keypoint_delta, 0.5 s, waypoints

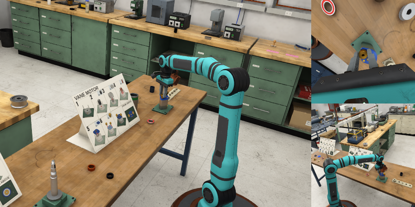R 132 807 1781, -1 100 0, -63 0 78, 25. Camera 924, 5 44 90, 99 -11 0

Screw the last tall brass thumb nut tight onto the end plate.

R500503502463499514538499480
